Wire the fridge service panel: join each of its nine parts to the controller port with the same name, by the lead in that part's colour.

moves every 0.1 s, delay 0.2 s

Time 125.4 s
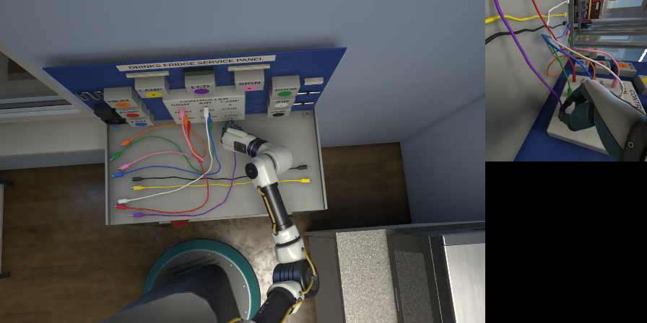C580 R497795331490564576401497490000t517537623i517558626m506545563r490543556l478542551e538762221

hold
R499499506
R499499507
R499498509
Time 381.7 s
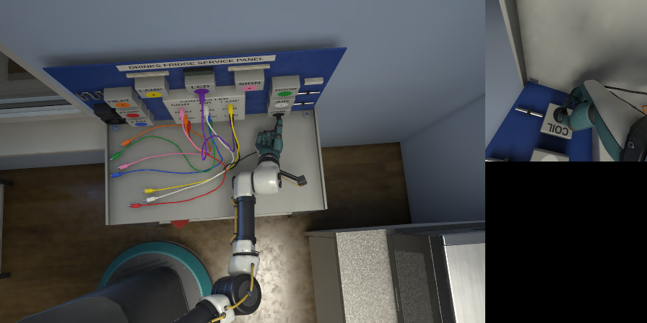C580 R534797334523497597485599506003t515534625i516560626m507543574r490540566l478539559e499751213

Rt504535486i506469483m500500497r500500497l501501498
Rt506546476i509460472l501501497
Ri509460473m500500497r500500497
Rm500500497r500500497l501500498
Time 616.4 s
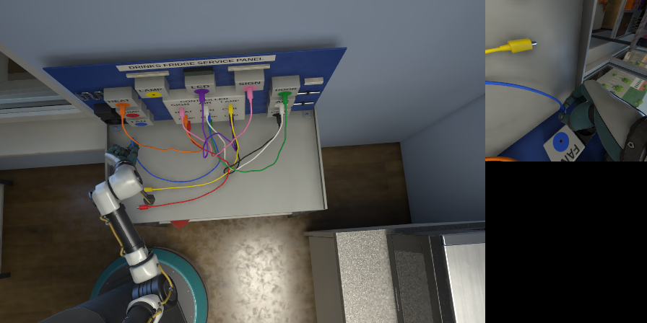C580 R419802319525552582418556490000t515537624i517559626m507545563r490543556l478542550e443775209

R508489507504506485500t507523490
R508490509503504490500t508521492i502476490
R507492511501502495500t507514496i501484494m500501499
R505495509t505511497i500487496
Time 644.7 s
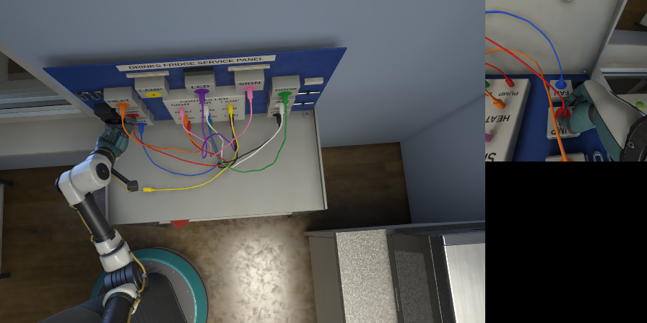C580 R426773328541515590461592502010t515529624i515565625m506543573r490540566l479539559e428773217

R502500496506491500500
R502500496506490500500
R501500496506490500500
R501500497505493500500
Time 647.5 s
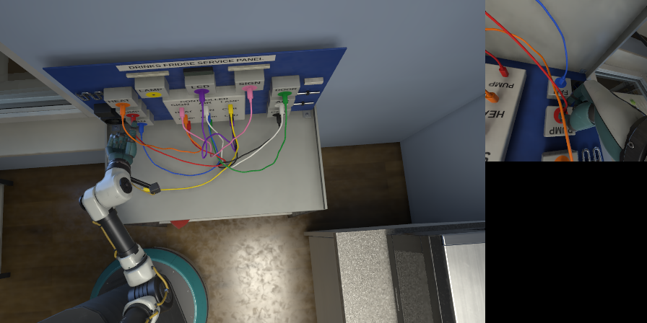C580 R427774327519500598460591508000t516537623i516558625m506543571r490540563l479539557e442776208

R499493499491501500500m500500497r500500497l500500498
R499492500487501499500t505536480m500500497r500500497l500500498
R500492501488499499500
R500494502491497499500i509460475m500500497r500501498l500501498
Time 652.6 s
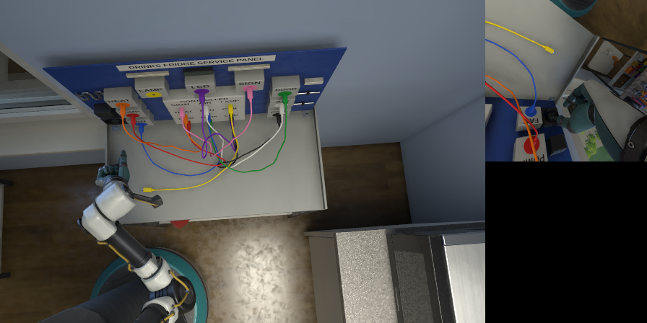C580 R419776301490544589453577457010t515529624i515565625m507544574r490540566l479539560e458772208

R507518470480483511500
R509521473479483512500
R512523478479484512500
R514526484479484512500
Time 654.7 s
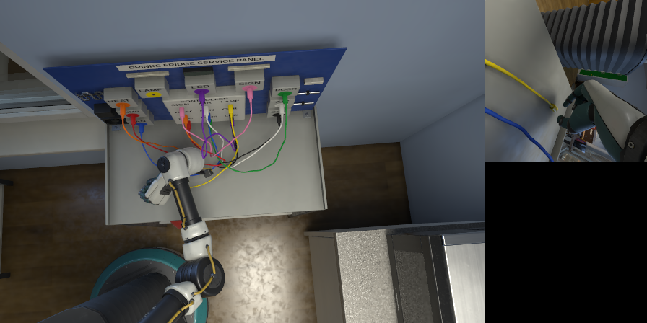C580 R431808285431569522479510403010t515529624i515565625m507544574r490540566l479539560e477755222

R499514499
R498514499
R499511499
R499506499
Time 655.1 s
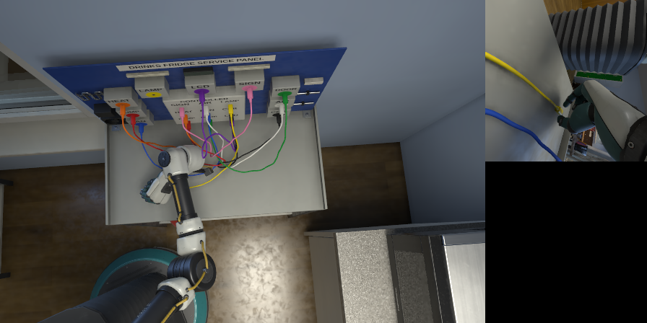C580 R431812285430569517481505402010t515529624i515565625m507544574r490540566l479539560e472757225

hold
hold
hold
R500503500t500505500i501496501
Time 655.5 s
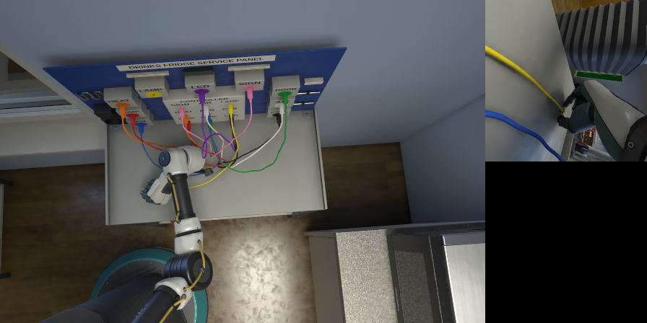C580 R431814285430569517482505402010t515529624i515565625m507544574r490540566l479539560e469758226

hold
R500504499t500505500i501495500
Rt500505500i501492499
Rt500504500i501491499
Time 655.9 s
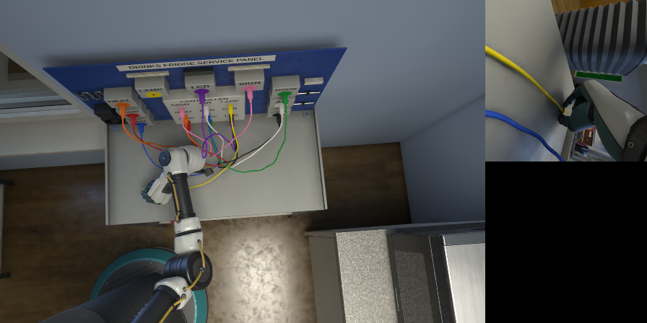C580 R431814285429569516482504402006t515533624i515564626m507544574r490540566l479539560e469758226

R499503500t500505500
R499498500501501498500t500501499i501495498
R500492501502502497500t501510496i503486495m500500498r500500498l500500499
R501483501504505495500t502520492i504478491m500500497r500500497l500500497
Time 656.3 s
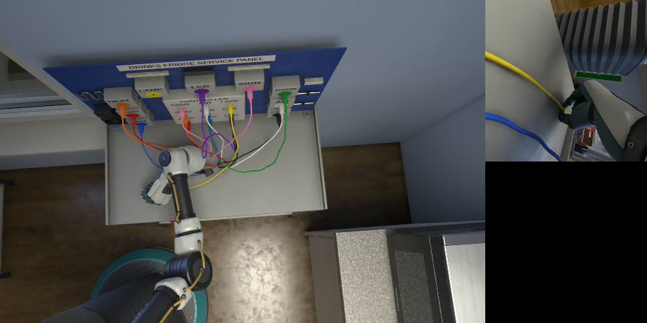C580 R431814285429569516482504402002t515536625i515562627m507544574r490540566l479539560e469758226

R501476499507508493500i503481493l501500497
R501474497509510491500t501516494i502485494m500500497r500500497
R501474497510511489500t502519493i503482493m500500497r500500497l501501497
R502475499510512489500t503521492i504480492m500500497
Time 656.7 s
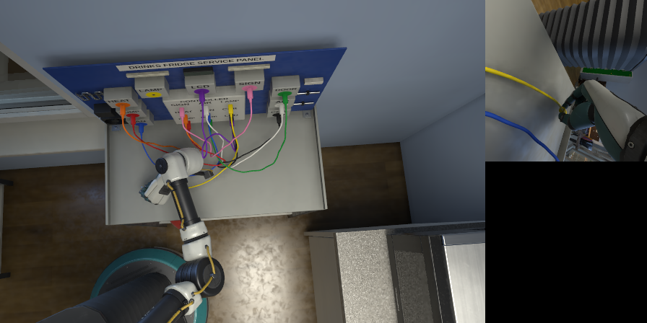C580 R432808286437573526475512404000t515537624i516559626m507544572r490540563l479539557e477756222

R501478500511513489500t502523491i504477491m500500497r500500497
R501480501511513489500t503525489i504475489m500500497r500500497l500500498
R500481501511513489500t502517493i500481492m500500497l500500498
R500481501510512489500t504510497i498487495m500500497r500501497l500500498
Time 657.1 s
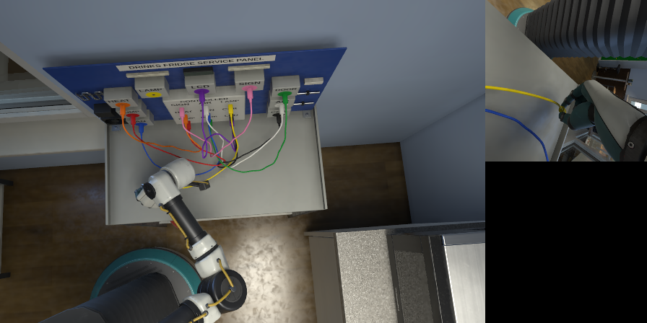C580 R433800286455576546462531413000t515538624i520559626m507544568r490540560l479540554e491747215

R500483501510512488500t505510497m500500497l500501498
R500484502511513488500i502488496
R500484502511513489500m500501498r499501499
R500484502511513489500
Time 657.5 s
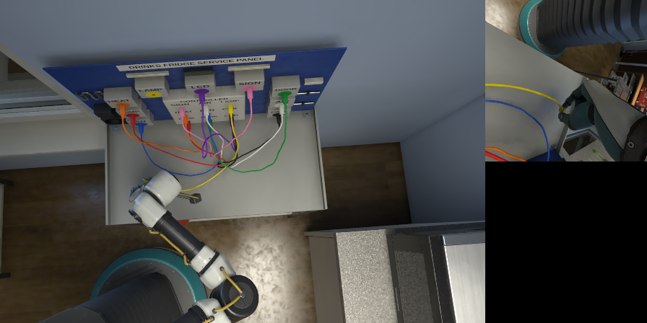C580 R435793287477574563455549425000t516536624i516559626m507544564r490541557l479541552e498739212

R500485503511513488500
R500485504511513488500t500514495i502487495r500502499l500501499
R500485504511513488500t501516494i503484494
R500485504511513488500t501518493i503482493
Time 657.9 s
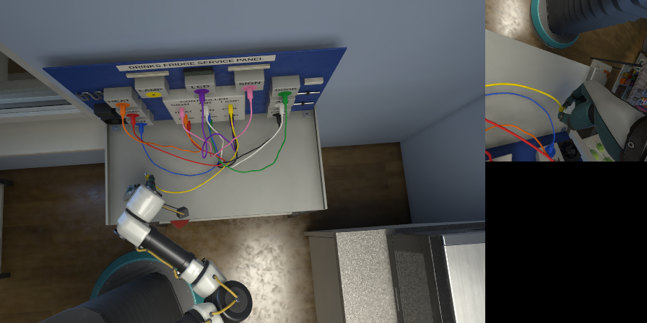C580 R436787289500565576452566443001t517536624i516559626m507545563r490541556l478541551e494747208

R500485504511513487500t502521492i504479492
R500485505510513487500t502523491i504477491
R500486505510513488500t502525489i504475489
R500485506510513488500i503474488
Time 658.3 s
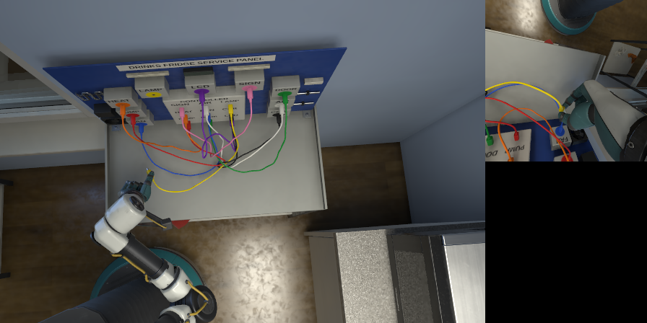C580 R438780291523552583455581462000t517537624i517559626m507545563r490543556l478542550e472768202

R501485506510513487500
R501484506510513487500t503523490
R501483507511513487500
R502480509511513487500
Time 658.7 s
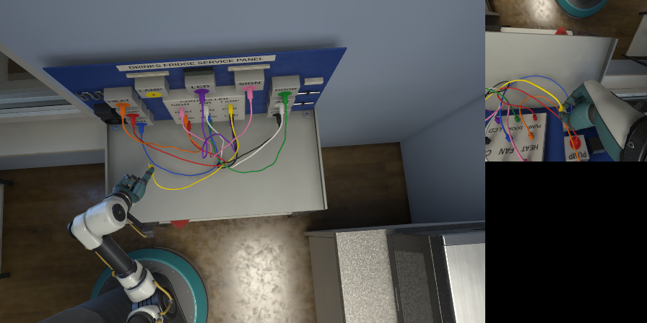C580 R439774293545535582463591481000t516538624i515560626m507545563r490543556l478542550e445777200

R503478511510512488500
R505470515508510490500
R507462520506507492500t501520491i504477490
R509455525504504496500t500513495i503484494
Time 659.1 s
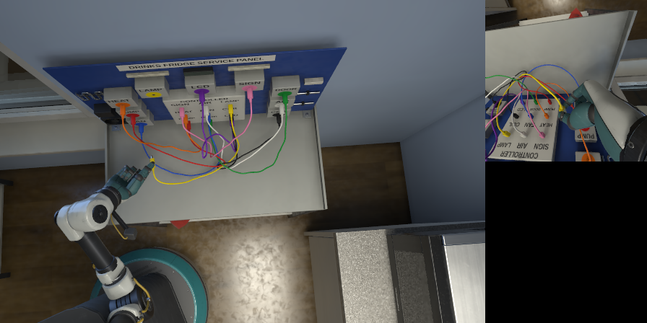C580 R441767296561517577475597498000t517538624i515560626m507545563r490543556l478542550e429778201

R510453530t499510497i501487496
R509453534t501510497i497487495
R507457537
R505465537i501487496
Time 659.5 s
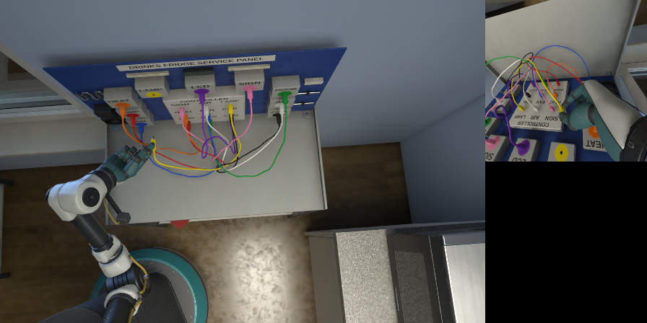C580 R445750306567508574482598505000t516537624i518560626m507545563r490543556l478542550e428773217

R503473533
R502482525t501513495i502486495
R501489516t501511496i502487496
R500494507
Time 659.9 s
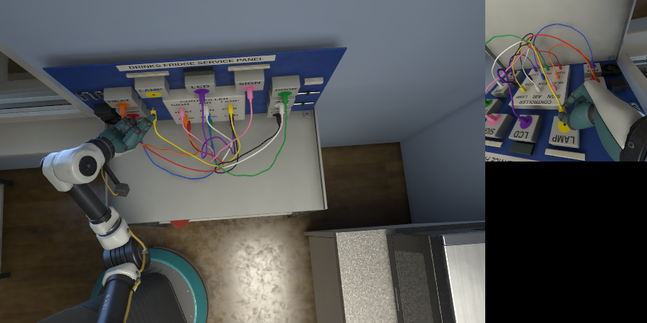C580 R448736322567509573482598505000t517537624i515560626m507545563r490543556l478542550e429762235

R499496502
R499498500t499511496
hold
hold
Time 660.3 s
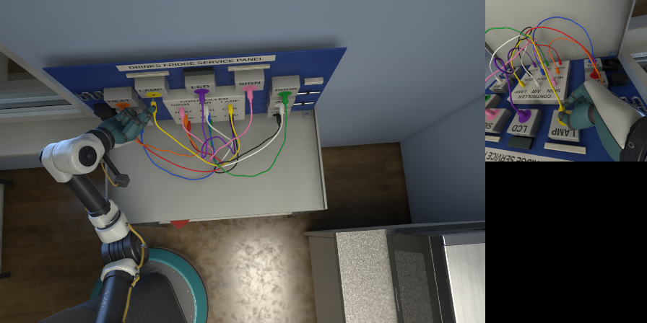C580 R448734326567508574482598505000t517537624i515560626m507545563r490543556l478542550e429759239

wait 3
R499497498
hold
R499497498
hold
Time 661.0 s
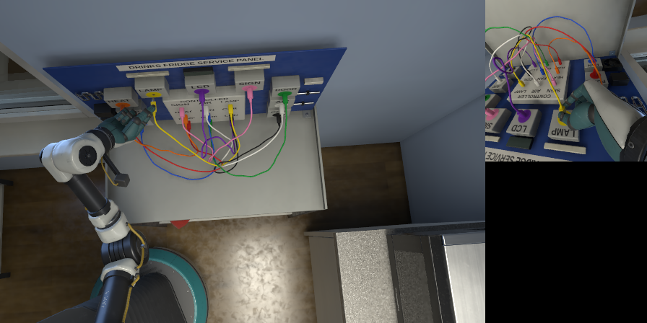C580 R448734326567508574482598505000t517538624i515560626m507545563r490543556l478542550e429759239

hold
R501496501499499499500
R502495503499498499500t499510497i503486495
R501495503
R499497502
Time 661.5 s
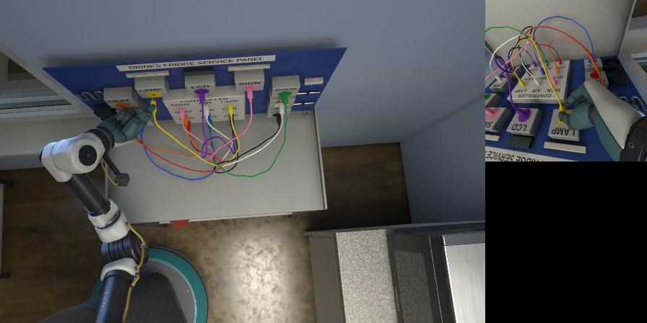C580 R448734326567508574482598505000t517538624i515560626m507545563r490543556l478542550e429758239

R499498502
R499498502
R499498503
R499498503
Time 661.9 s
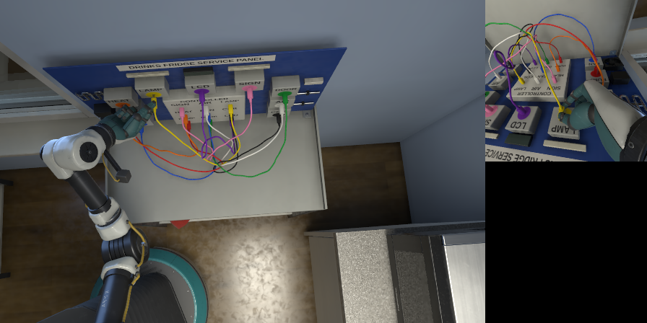C580 R449733328566509575483598504001t516537624i517559626m507545563r490543556l478542550e429757240

R499498503t500514495i501485495
R499497503t501517494i502483494
Rt501519492i502481492
Rt501521492i503477491
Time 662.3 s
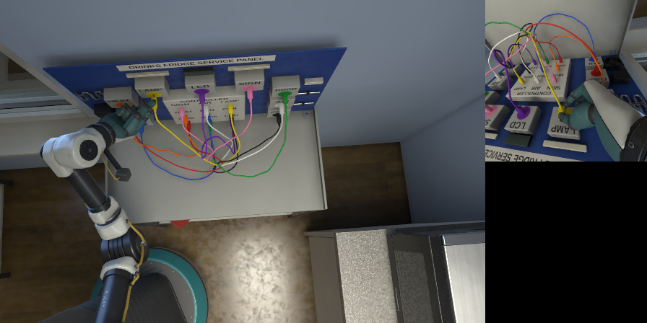C580 R449733329566509575483598504000t516537624i516559626m507545563r490543556l478542550e429757241

Rt502523491i504475489
Rt502523490i503474488
R499499500t503523490i497474487
Rt506523490
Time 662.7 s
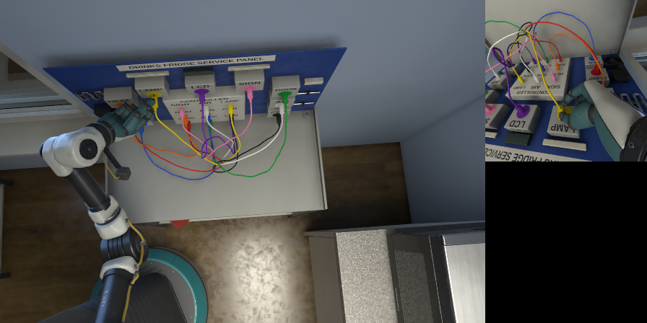C580 R449733330566509575483598504000t515538624i523559626m507545563r490543556l478542550e429756241

Rt506524490i505475489
hold
hold
hold
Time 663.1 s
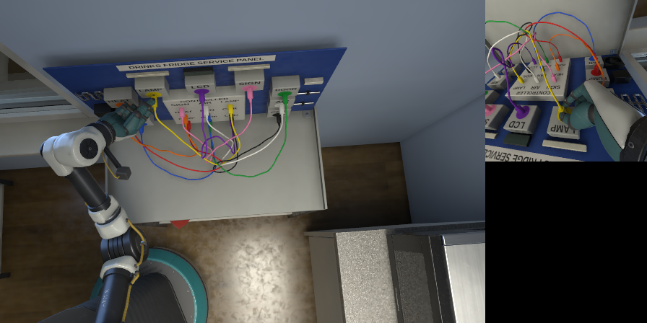C580 R449733330566509575483598504000t515538624i516559626m507545563r490543556l478542550e429757241

hold
R498497501t506525489i505474488
hold
R498497503
hold
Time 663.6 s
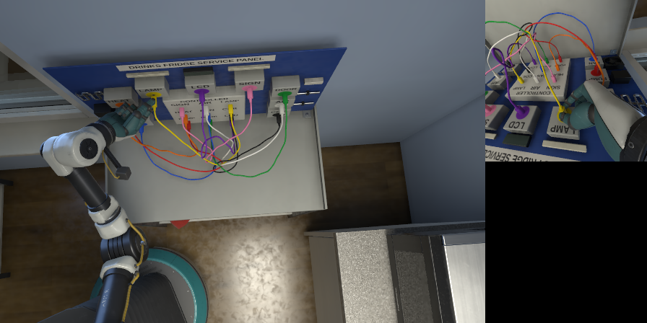C580 R449733330566509575483598504000t515538624i516559626m507545563r490543556l478542550e429757241

R499497504
hold
R499496503501499500500
R499496503
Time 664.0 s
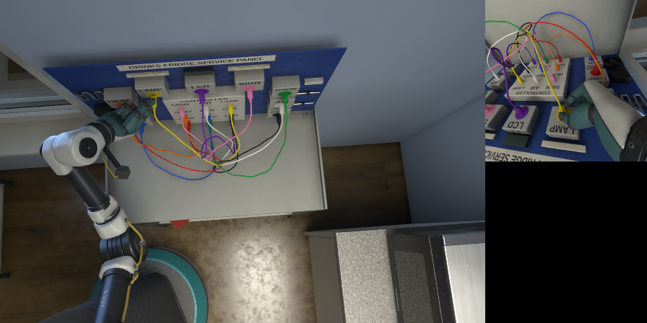C580 R448733330566509574483598503000t517538624i516559626m507545563r490543556l478542550e428756241

hold
hold
R500496503499499500500t503533482i506466481
R500495503497499500500t503535481i507464480
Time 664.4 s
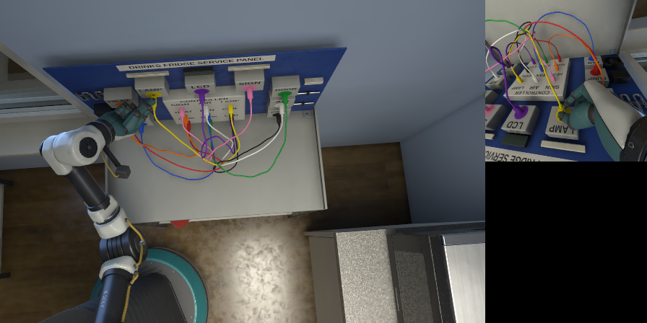C580 R448733330566509575482598503000t518538624i516559626m507545563r490543556l478542550e429756241

R500495504496499499500t503535481i507463479
R499496505496499499500
R499496507497499500500
R499497508498499500500
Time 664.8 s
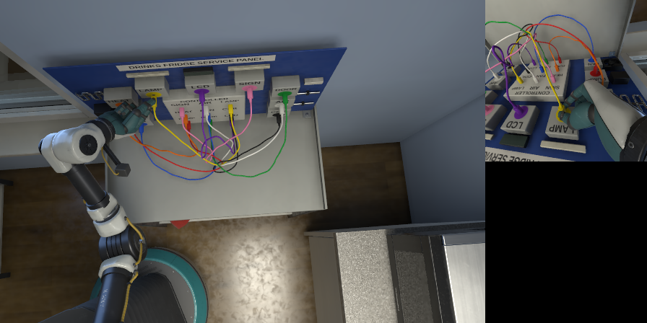C580 R448733330565512575482598500000t518539624i516559626m507545563r490543556l478542550e428755243

R500497507498499500500
R499497506
R499497507
hold
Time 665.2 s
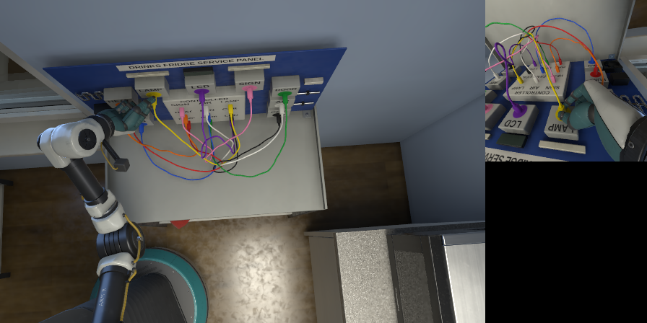C580 R448733332565515575483598495000t518538624i516559626m507545563r490543556l478542550e428753245

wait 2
R500498506
R500498505
R500499503502500499500
R500499500503500499500
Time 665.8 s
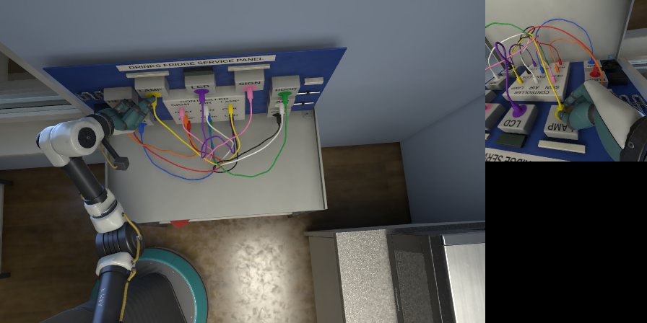C580 R448733332565516575482598494000t519539624i516559626m507545563r490543556l478542550e428752245

R499499498504500500500t501534481i508462478
R499499497
R499499496502500500500
hold
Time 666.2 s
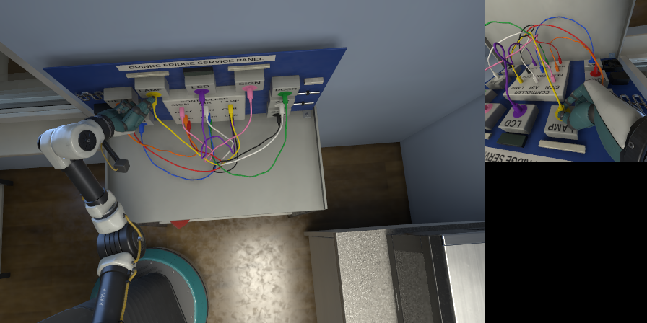C580 R448733331565514575483598497000t518538624i516559626m507545563r490543556l478542550e428753244

Rt500528486i506469484
R499498497501500500500t499521491i504476489m500500499r500501499
Rt498516494i503481492
Rt499520492i503477490
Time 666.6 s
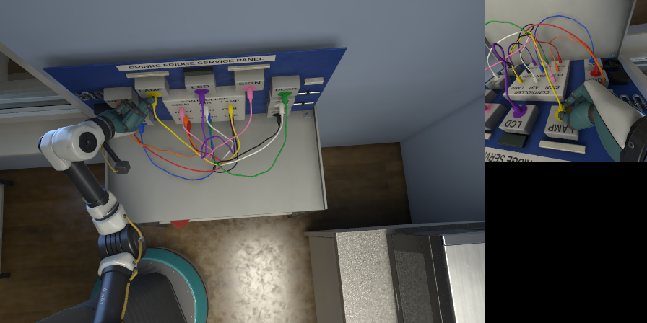C580 R448733331565513575483598498000t517538624i516559626m507545563r490543556l478542550e428754243

Rt500524490i503474488
Rt501521492i504477491
Rt502524490i503474488m500500501
Rt503528487i505470485r500499501
